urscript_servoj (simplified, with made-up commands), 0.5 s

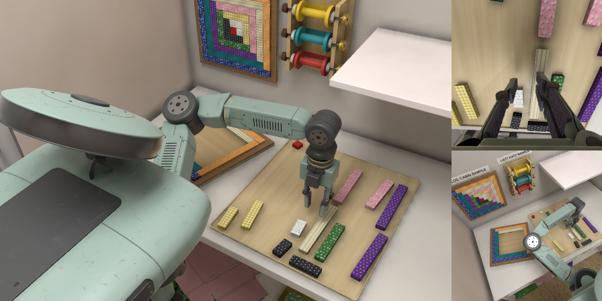R joints -32 112 77 112 65 94 -87, 599 -206 64, 0 0 -100, 5 -100 0, 34. Torso joints 495. Base. Camera -198 -526 939, 62 47 -63, 56 -82 -6
servoj([-0.5541, 1.9486, 1.3408, 1.9560, 1.1396, 1.6325, -1.5100])
rq_move(183)
set_torso([0.495])
set_base([0.000, 0.000, 0.0000])

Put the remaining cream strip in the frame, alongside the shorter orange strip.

servoj([-0.4851, 1.9391, 1.3608, 1.9643, 1.1550, 1.6139, -1.5113])
